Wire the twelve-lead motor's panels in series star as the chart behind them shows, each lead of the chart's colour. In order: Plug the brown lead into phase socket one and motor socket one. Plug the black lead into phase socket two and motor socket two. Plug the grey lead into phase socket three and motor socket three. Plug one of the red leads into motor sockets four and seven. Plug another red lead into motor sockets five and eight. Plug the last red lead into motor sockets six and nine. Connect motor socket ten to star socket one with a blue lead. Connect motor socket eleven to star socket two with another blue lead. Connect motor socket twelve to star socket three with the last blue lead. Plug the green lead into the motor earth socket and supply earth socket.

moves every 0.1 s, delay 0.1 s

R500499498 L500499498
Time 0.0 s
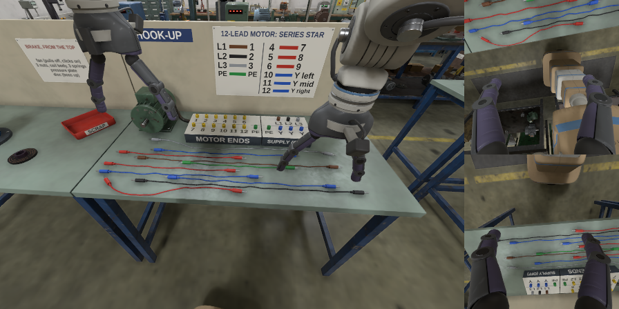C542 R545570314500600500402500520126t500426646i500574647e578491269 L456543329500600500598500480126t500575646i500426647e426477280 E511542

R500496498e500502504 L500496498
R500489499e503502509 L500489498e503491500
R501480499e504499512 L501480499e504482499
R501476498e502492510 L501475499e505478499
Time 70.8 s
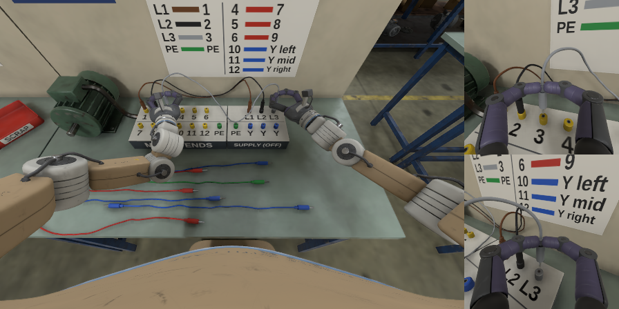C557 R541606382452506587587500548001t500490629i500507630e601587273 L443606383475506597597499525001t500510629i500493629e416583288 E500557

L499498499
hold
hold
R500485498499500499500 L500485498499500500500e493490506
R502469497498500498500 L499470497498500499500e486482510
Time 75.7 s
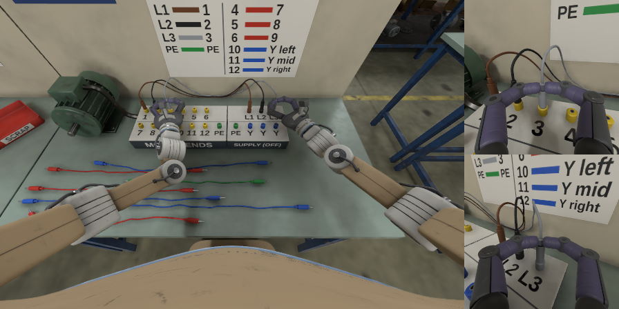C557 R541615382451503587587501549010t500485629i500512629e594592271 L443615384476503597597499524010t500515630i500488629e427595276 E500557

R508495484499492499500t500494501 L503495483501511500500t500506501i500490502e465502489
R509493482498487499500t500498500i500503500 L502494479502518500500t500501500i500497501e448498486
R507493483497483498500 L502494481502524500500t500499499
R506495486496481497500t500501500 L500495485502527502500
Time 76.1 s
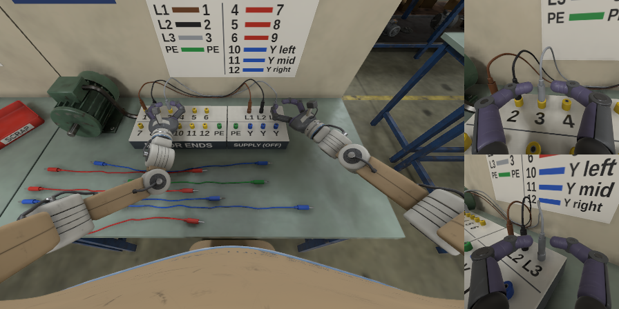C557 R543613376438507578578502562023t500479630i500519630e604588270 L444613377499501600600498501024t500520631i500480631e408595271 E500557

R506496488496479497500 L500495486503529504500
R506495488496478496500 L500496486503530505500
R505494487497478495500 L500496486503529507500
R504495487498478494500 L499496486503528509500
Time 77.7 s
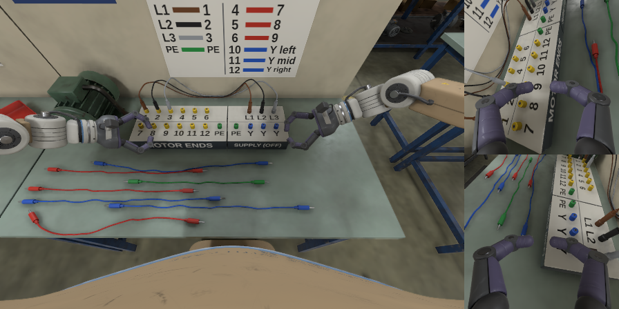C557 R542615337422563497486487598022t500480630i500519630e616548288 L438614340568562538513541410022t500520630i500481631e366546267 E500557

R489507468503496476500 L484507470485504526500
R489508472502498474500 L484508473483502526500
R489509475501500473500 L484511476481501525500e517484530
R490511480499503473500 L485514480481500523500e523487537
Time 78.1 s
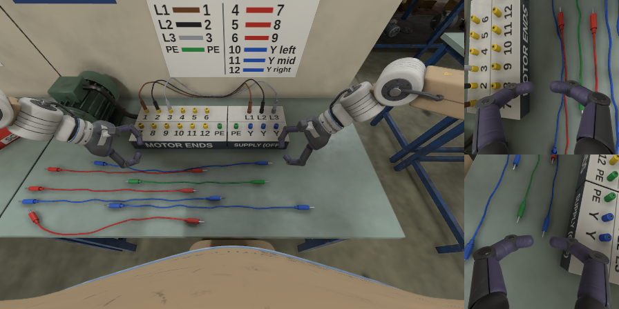C557 R538620325450587497479491597022t500480630i500519630e612543292 L430620328542589519498522402022t500520630i500481631e369540274 E500557

R491514484499505475500e459489525 L486515484482499520500e526492535
R493518488499505479500 L489519487486498515500e523499530
R496518493499504486500 L494519492491498510500
R499513496499503492500 L497512496495499506500
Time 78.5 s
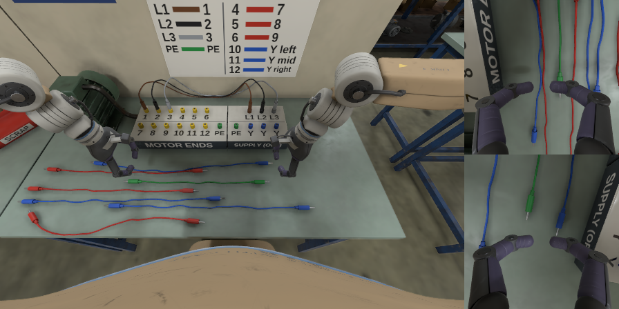C557 R536627320477597497484499599022t500480630i500519630e598540300 L425627322522597501497501400022t500520630i500481631e377538284 E500557

L500502498
R501499498500500500500
hold
hold
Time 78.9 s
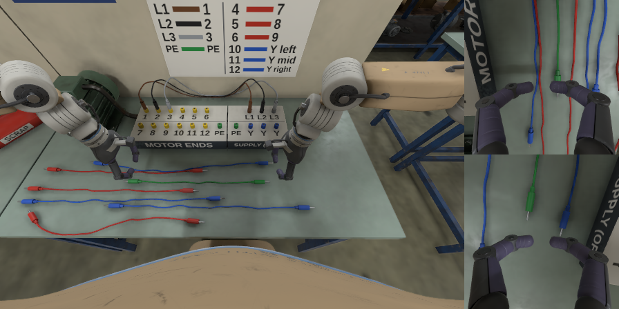C557 R536629320480598497485500599022t500480630i500519630e596541301 L425628322520598499497500400022t500520630i500481631e378538285 E500557

hold
R501500499 L501499500
L502499500
hold
R501499499
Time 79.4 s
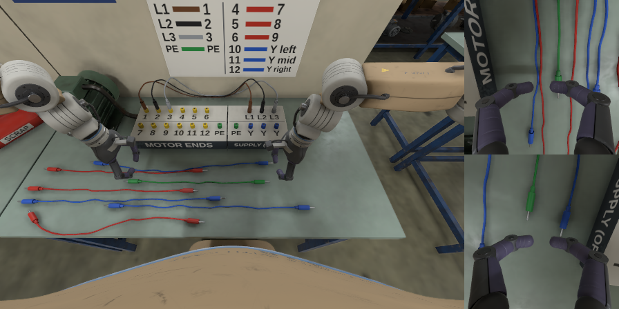C557 R536629320479598497485500599022t500480630i500519630e596541301 L425629322520598499497500400022t500520630i500481631e379538286 E500557

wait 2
B500502500
B498509500
B496520500
B494531499
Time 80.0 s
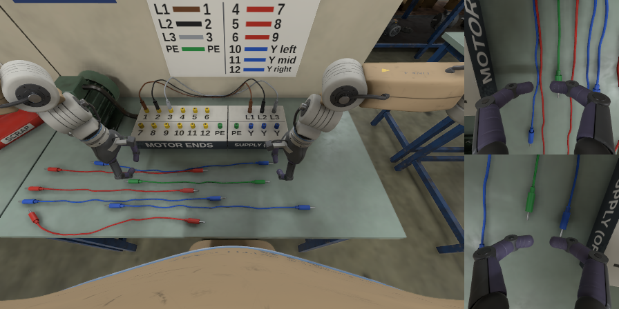C557 R536629320479598497485500599022t500480630i500519630e594541300 L425628322520598499498500400022t500520630i500481631e376538285 E500557

B492540499
B490547500
B489554500
B488559500
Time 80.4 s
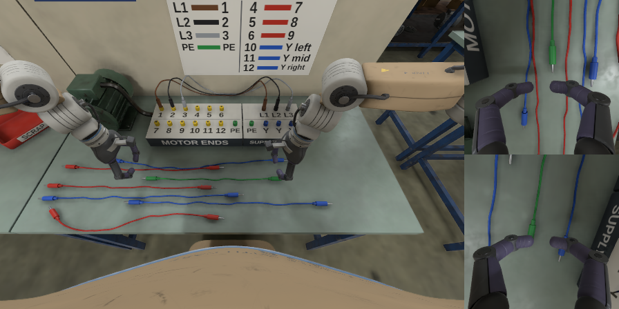C557 R536629320479598497485500599022t500480630i500519630e593541300 L425629322520598499498500400022t500520630i500481631e375538285 E500557

B487562499
B487565499
B487563499
B488561500
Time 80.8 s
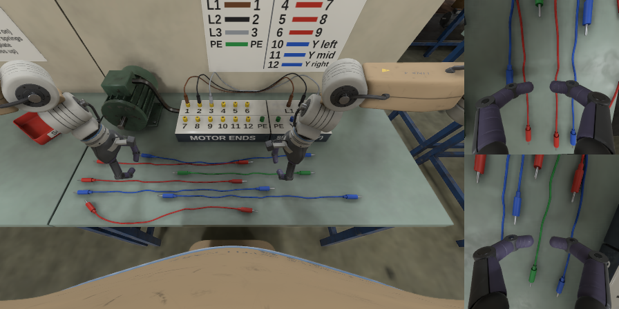C557 R536629320479598497485500599022t500480630i500519630e593541300 L425629322520598499497500400022t500520630i500481631e375538285 E500557

B489556500
B490550500
B491540500
B493532500
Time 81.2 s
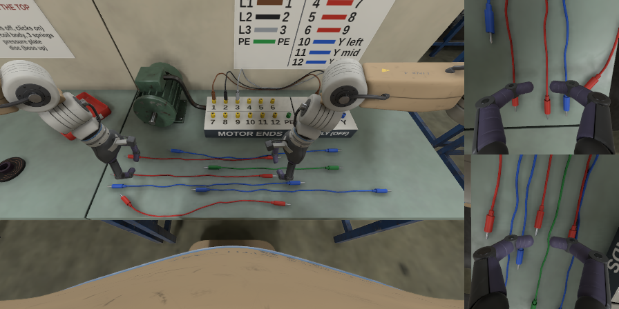C557 R537629320480598497485500599022t500480630i500519630e596541300 L426629323520598499498500400022t500520630i500481631e378538285 E500557

B496522500
B498511500
hold
hold
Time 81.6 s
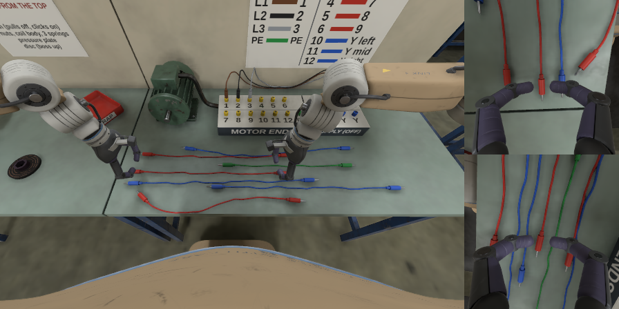C557 R537629320480598497485500599022t500480630i500519630e598541301 L426629323520598499497500400022t500520630i500481631e380538286 E500557

hold
hold
R499500499501500498500 L486502499500500507500
R501503499501500495500 L474506500500500513500
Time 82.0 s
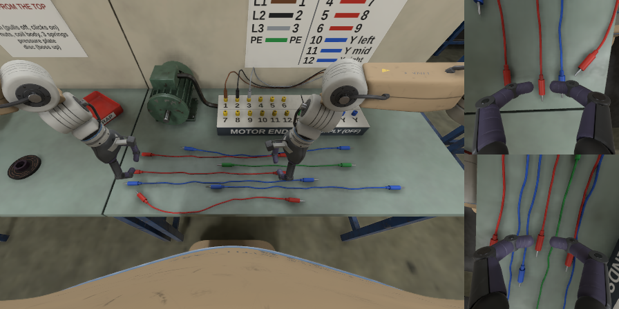C557 R536629320480598497485500599022t500480630i500519630e596541301 L425629322519598499497500400022t500520630i500481631e379538286 E500557

R501507499501499492500 L474516500501500515500
R501510500502499489500 L483525500501500513500
R500515500502499488500 L498525499500500509500
R500518499502499489500 L512517499
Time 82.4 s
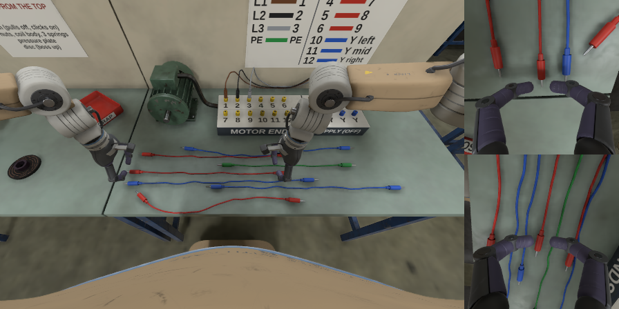C557 R537633320492600499484500599022t500480630i500519630e586542304 L415637323500600500498500400022t500520630i500481631e384542290 E500557

R500516498502499492500 L520508498
R501511498501500496500 L522502499
R502507499 L519499498
R501506499 L514499499
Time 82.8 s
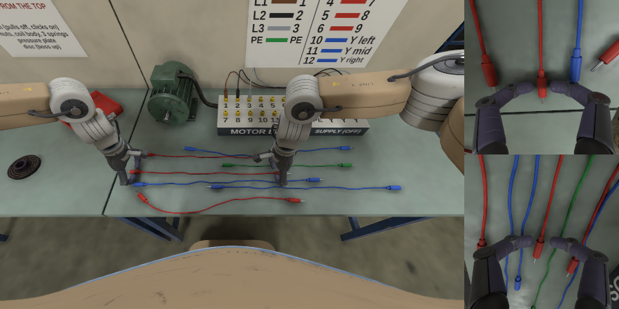C557 R537639320502600500483500599022t500480630i500519630e580545304 L423641323499600500497499400022t500520630i500481631e389544293 E500557

R500504499 L507499499
hold
R501499499501500500500i500500501
hold
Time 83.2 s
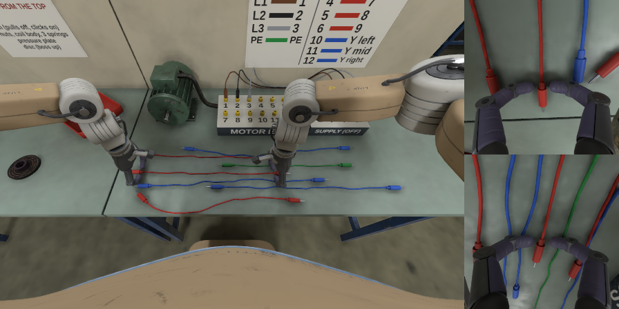C557 R537641320502600500483500599022t500480630i500519630e580546304 L425641323499600500497500400022t500520630i500481631e390544294 E500557

hold
hold
hold
hold
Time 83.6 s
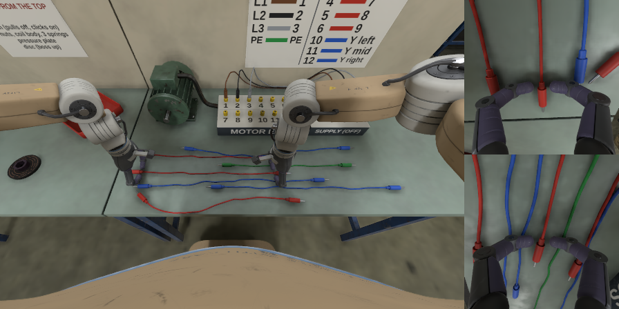C557 R537641320502600501483500599022t500480630i500519631e580546304 L425641323499600500497500400022t500520630i500481631e390544294 E500557

hold
L500498498
hold
hold
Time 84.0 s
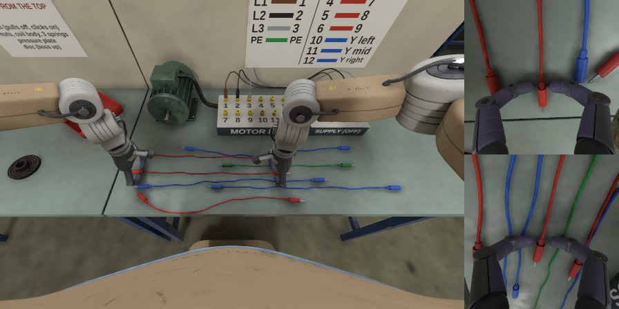C557 R537641320502600501483500599022t500480630i500519631e580546304 L425641323499600500498500400022t500520630i500481631e389544294 E500557

hold
Rt500505500i500495500 L502499499t500495500i500505500
L503500499
Ri500495500 Li500505500
Rt500503500i500495500 Lt500497500i500505500
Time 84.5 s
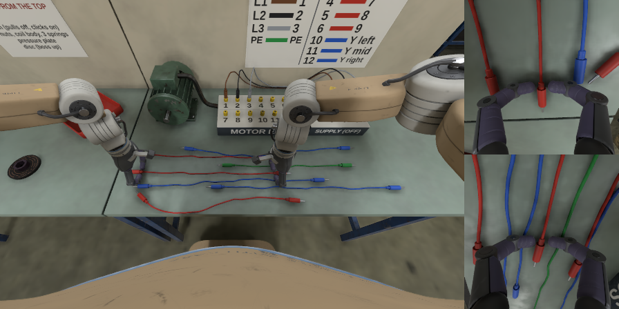C557 R537641320502600501483500599014t500484630i500515631e580546304 L425641323499600500498500400014t500516630i500485630e390545294 E500557

Rt500503500i500495500 Li500505500
Ri500495500 Lt500497500i500505500
Rt500503500i500495500 Lt500497500i500505500
R501498499t500499500i500499499 L500498499t500501500i500501500
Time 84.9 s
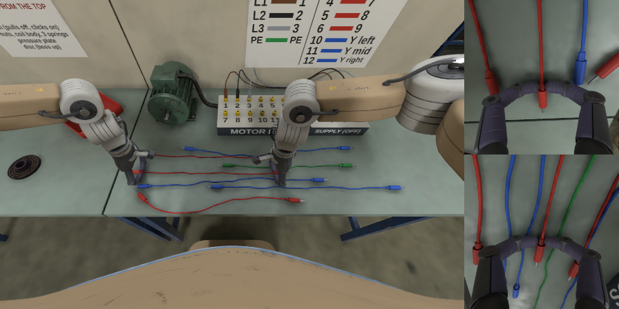C557 R537641320502600501483500599007t500487630i500511631e580546304 L425641323499600500498500400007t500513630i500490630e390545294 E500557

R501493499t500505497i500491495 L500493499t500496497i500507495
R501487499500500501500t500510494i500483489 L500486499501500498500t500491494i500515490e496490499
R501478498499500505500t500514491i500479485 L500477499501500495500t500490494
R501472498498500510500t500514491i500480486 L500471498500500491500t500493496i500510495
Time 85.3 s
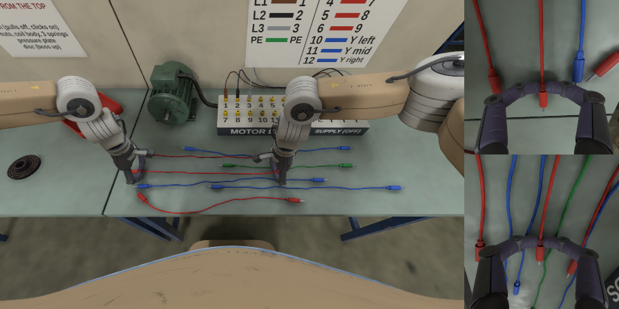C557 R537637320501600500483500599002t500489629i500507629e583543304 L425637322501600500497500400003t500512629i500492628e387541292 E500557

R502469499497500514500t500512493i500482489e535485493 L500469499499500486500t500492496i500512494
R502472499497500516500t500513492i500480486e536488491 L500472499499500484500t500490495i500514492
R501481500498500511500 L500481499500500489500t500488493i500517489
Ri500479485 Lt500487492i500519487
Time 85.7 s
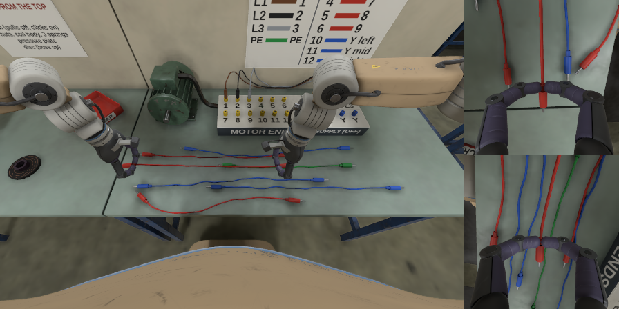C557 R537626320481598498483499599000t500490629i500507630e596539301 L425626323519598500498500400002t500511629i500492629e378537285 E500557

Rt500513491 Lt500487491i500520486
R501499499t500510494i500484489 L500499500t500490494i500516491
Rt500507497i500489494 Lt500493497i500511495
Rt500506497i500490494 Lt500494497i500509495
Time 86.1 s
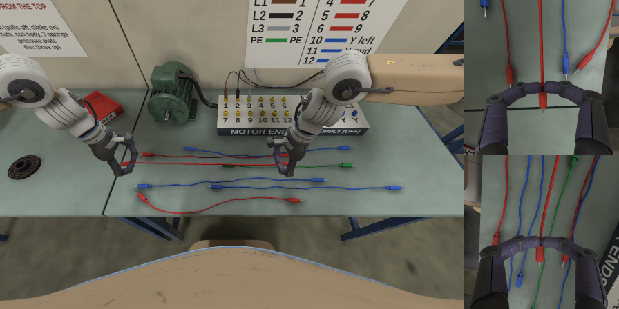C557 R537625320480598497483500599000t500490629i500507630e596539301 L426626323521598500498500400002t500511629i500493629e378537285 E500557

Li500510495
Lt500493496
R501498499500499503500 L501497499500500499500
R501494501500498508500 L503493501502500497500
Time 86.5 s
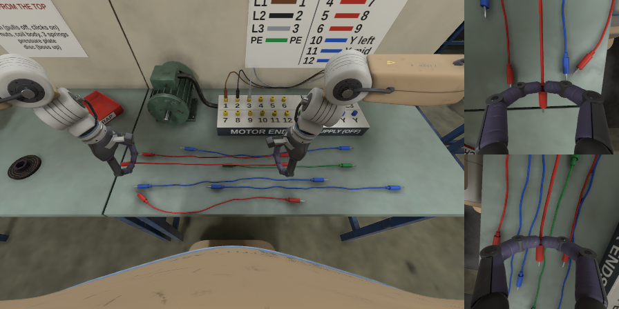C557 R537625320480598497483500599001t500490630i500507630e597539301 L426626323521598500498500400002t500511630i500492630e378537285 E500557

R501490504499498515500 L507488503504500495500
R501485507499499521500 L513483506506500493500
R501481511499500524500t500508495i500487492 L519479509508500489500
R500478516499501525500t500510494i500485490 L525476513510499485500
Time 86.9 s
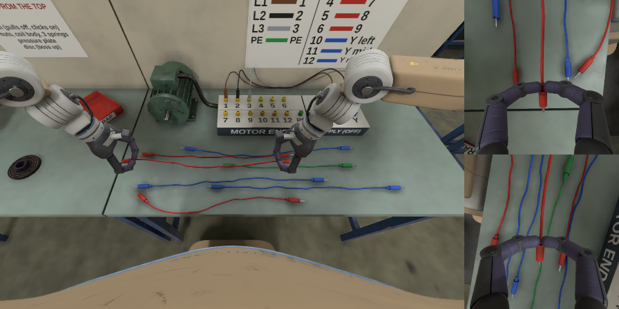C557 R536621323458591495482496598001t500490630i500507630e609542294 L429621325529596506498507400002t500511630i500492630e375536281 E500557

R498475520498503526500t500511493i500483488 L530474517511499482500
R498475524497506524500t500512492i500481487 L534474520511498480500t500492495i500513492
R498475527497507521500t500513491i500479485 L537474523511497477500t500490494i500515491
R497476529498508518500 L539476524510496476500t500489493i500517489
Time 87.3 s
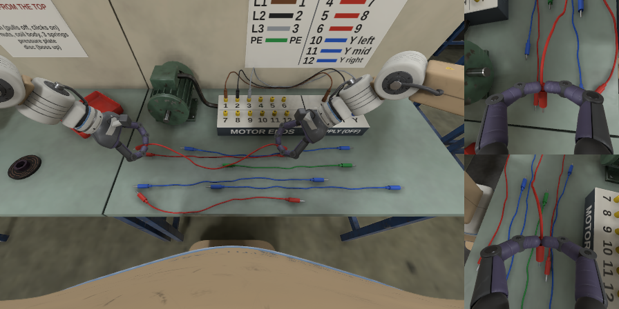C557 R534610332429571497489494599000t500490629i500507630e615546290 L443610333552583520504521402002t500511630i500492630e371539278 E500557

R496478530498509516500t500512492i500481487 L539478524509495476500t500487492i500519487
R496480532498510514500t500509494i500485490 L541479525508494476500t500486491i500520486
R497482533499510513500t500508495i500487492 L541481525506493476500t500485490i500521485e510522508
R496483536499512514500t500507497i500489494 L542483527505491476500e515524512
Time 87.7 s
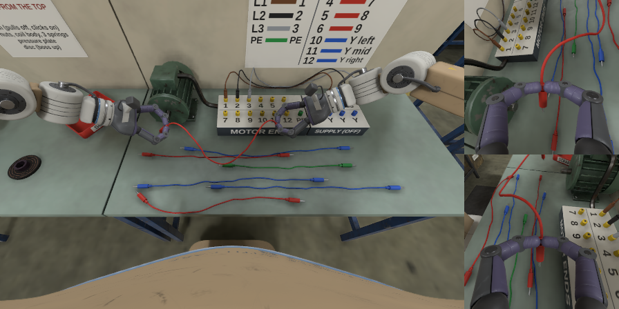C557 R533601346416554505503496600001t500490629i500507631e613549291 L460601344574558533519528406001t500510630i500493630e374547279 E500557

R496485539499515514500t500508495i500487492 L542486528504489476500e520529514
R496488541500518514500t500510494i500485490 L540488529503487476500
R496492543501522514500t500511493i500482488 L539492529502486477500
R496495543502524513500t500513492i500481486 L536496528501486480500
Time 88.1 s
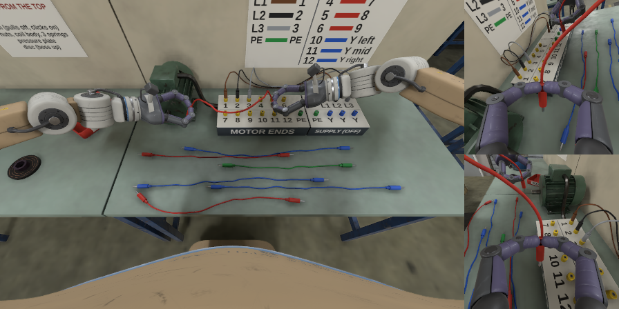C557 R531596364410536524525499597001t500490630i500507631e608557291 L478595357583530547542521412000t500510629i500493630e383560284 E500557

R497498540504524512500t500514491i500479484e489526495 L531500525500486483500
R497501539505526511500t500515490i500478483 L527503523500486485500
R496504535506526509500 L523505521500487488500
R497507533507526508500 L520508520499488490500
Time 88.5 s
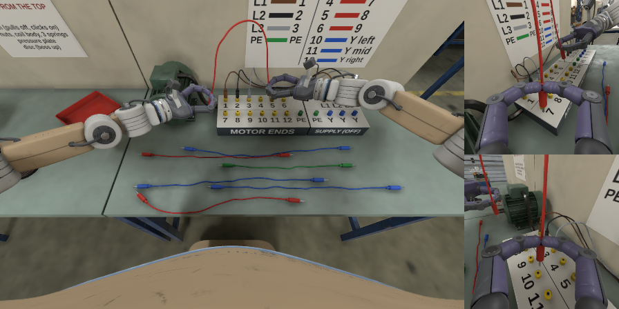C557 R530595382419520555557502582000t500491630i500507631e603568289 L490595368577511562562509422000t500510630i500493631e397572287 E500557

R497511530508525507500 L517513519499489491500
R497518527508523506500 L514519518499491493500
R497521520507519504500 L509522514500493496500
R498519510505512501500 L505520507500496498500e524509501
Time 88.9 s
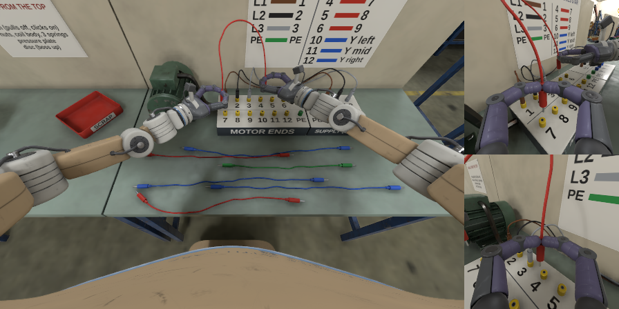C557 R530601395440506579580501560000t500491630i500507631e588579288 L496601376569504572572500431000t500509630i500493631e411581287 E500557

R498514502503506500500 L502514502t500487491i500521485
Rt500512492i500481486 L501505500t500490494i500516490
Rt500508495i500486491 Lt500494497i500511494
Rt500507496i500488493 L500499498
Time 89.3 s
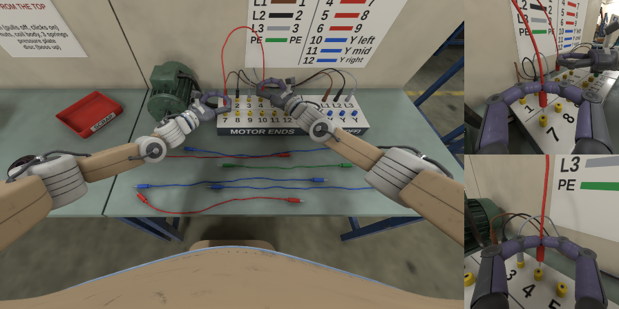C557 R530607398446502584584499554000t500490630i500507631e583581287 L497606378568503574574499432001t500510630i500493631e414582287 E500557

R499498498 Lt500493496
hold
hold
hold
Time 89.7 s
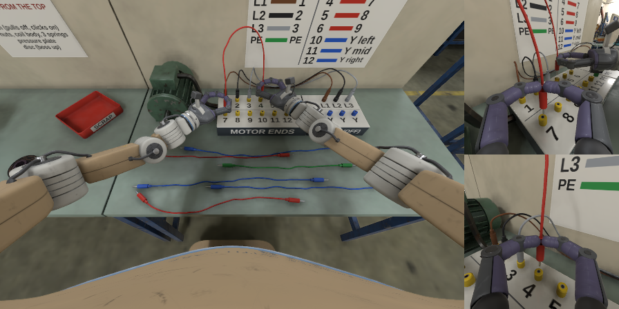C557 R530607397446503584584499554001t500490630i500507631e583581287 L497606378568503574574499432001t500510630i500492631e414582287 E500557

hold
hold
hold
hold
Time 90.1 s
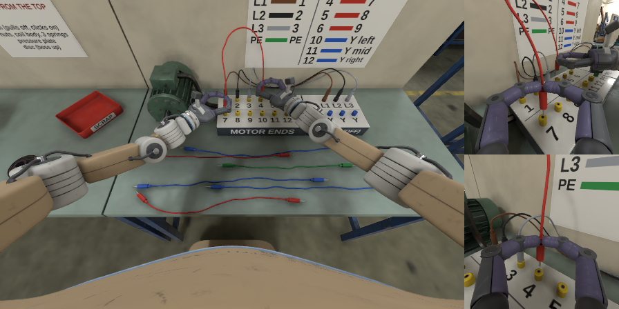C557 R530607397446503584584499554001t500490630i500507631e583581287 L497606378568503574574499432001t500510630i500492631e414582287 E500557

hold
hold
hold
R501499497 L500498501501500500500
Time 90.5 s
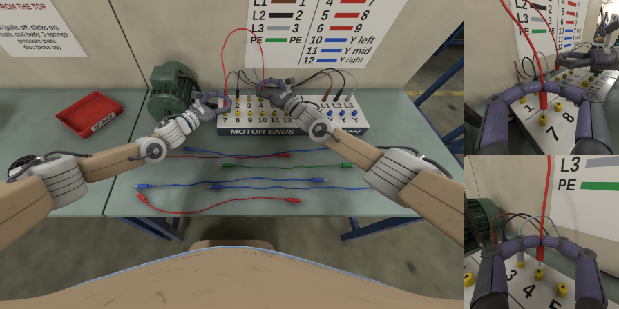C557 R530607397446503584584499554001t500490630i500508631e583581287 L497606378568503574574499432001t500510630i500492631e414582287 E500557

R501499496499501500500 L501498502502500501500
R501500497 L501499501
R500501498 L501501499
R500503498 L500504499
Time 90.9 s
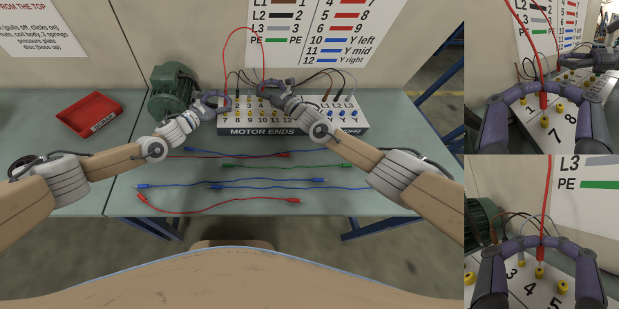C557 R530607397447503585585500553001t500490630i500508631e583582287 L497606379568502574574501432001t500510630i500492631e415582288 E500557

R500504498 L499504499
R500505498 L499504498
R500504497 L498504497
R501504497 L498505496
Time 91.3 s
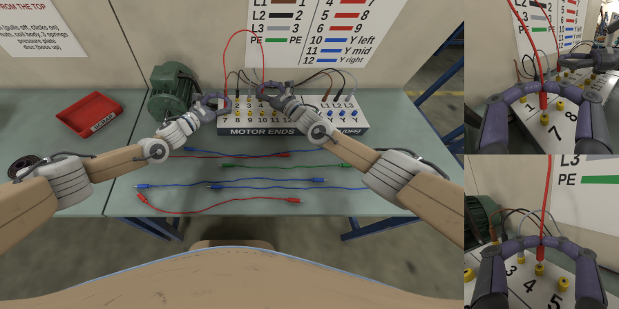C557 R530610397447503585585500553001t500490630i500508631e581582287 L497609379568502574574501432001t500510630i500492631e416583287 E500557

R500503498 L498504496
R500502498
L499500498
Rt500509495i500486491 Lt500491494i500514490
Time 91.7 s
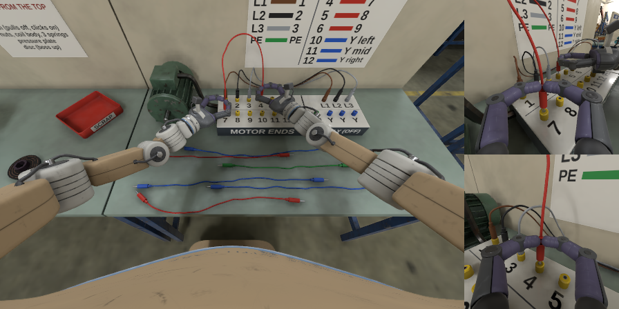C557 R530611397447503585585500553001t500490630i500508632e580582287 L496610378568502574574501432002t500510631i500492632e416584287 E500557

Rt500510493i500484489 Lt500490493i500516489
Rt500512492i500482487 Lt500488492i500518487
Rt500513491i500480485 Lt500487491i500520485
Rt500514490i500478483 Lt500486490i500522483
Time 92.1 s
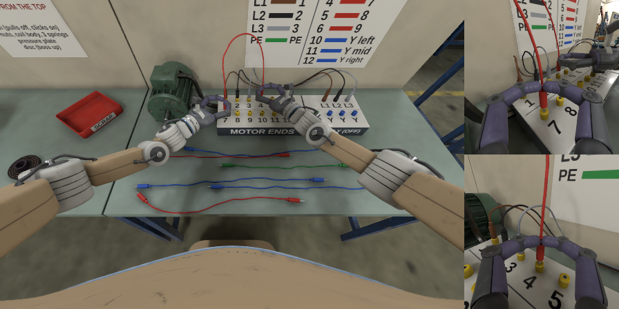C557 R530611397447503585585500553001t500490630i500508631e580582287 L496610378568502574574501432002t500510630i500492632e416584287 E500557

Rt500515489i500477482 Lt500485489i500523482
R500499498t500511492i500482487 L499500498
R500501497t500508495i500487492 L499502497
R501503497t500507496i500488493 L499504497t500486491i500522484
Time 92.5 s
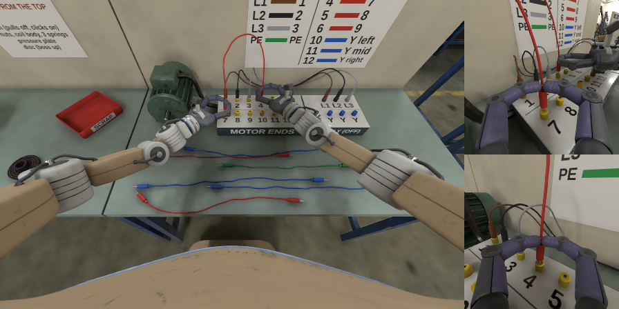C557 R530612397447503585585500553001t500490630i500507631e579583287 L496611378568502574574501432002t500510630i500492632e416584286 E500557

R501505498 L499505498t500490493i500517488
R500507498t500508495i500487492 L499507499
R500509498t500510494i500485490 L500510499t500489492i500519486
R501510498t500511493i500482488 L499510499t500487491i500521484
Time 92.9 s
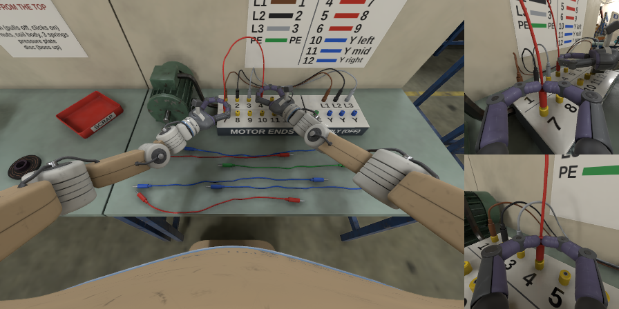C557 R530614397447503585585500553001t500490631i500508632e576582288 L496613378568502574574501432001t500510630i500492632e419586286 E500557

Rt500512492i500480486 L499506499t500486490i500522483
R501507498t500514490i500479484 Li500523482
Rt500515489i500477482
hold
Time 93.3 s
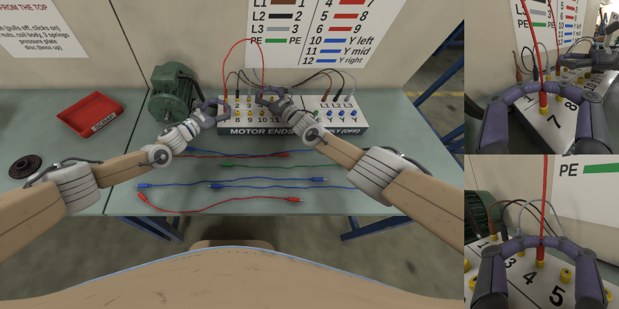C557 R530614398447502585585500553001t500490630i500508632e574582290 L496614379568501574574501432001t500510630i500492632e420586287 E500557

R501505498t500513491i500479484 L499504499t500492495i500514491
R501501498t500505495i500490491 L499500499t500499499i500502499
R501498498t500494500i500505497 L499498499t500502500i500498500
Rt500490500i500511499 Lt500504500i500496500
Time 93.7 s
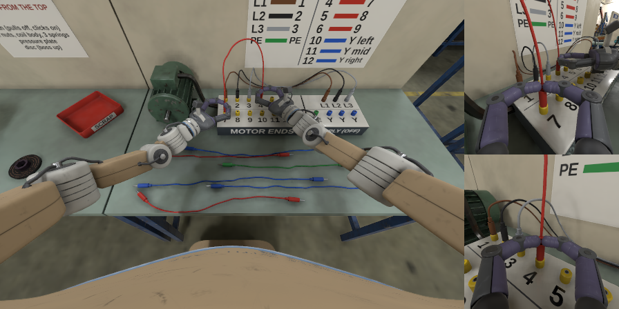C557 R530614398447503585585500553001t500490630i500508631e576582289 L496614378568502574574501432002t500511630i500492632e418585286 E500557

R503497494500499500500t500490501i500513501 L497496495500501502500t500510501i500489500
R508495486499496499500t500492501i500509502 L491494488501503505500t500512500i500489500
R512492480498492497500t500498500 L487492482501505510500t500506499i500492499
R512492478496487495500i500501500 L486492480500508516500t500500499i500497499e462474507
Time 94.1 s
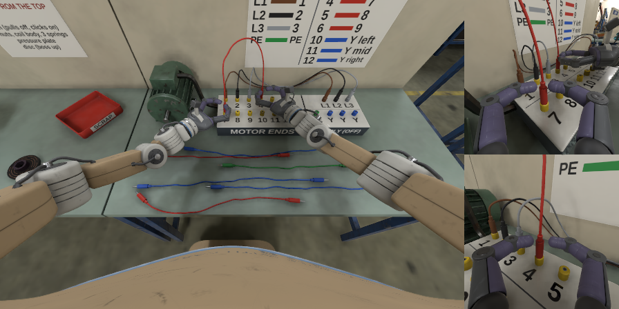C557 R532614394444505583583500556023t500479630i500519631e587583284 L494613375569506572572505431022t500521631i500482631e410583285 E500557

R511492479495483493500 L486492480499511521500
R511492480495481492500t500501500e529471510 L486493482498512524500
R510492480494480490500e523467514 L487494481498513524500
R510493479494479488500 L487494481497514524500
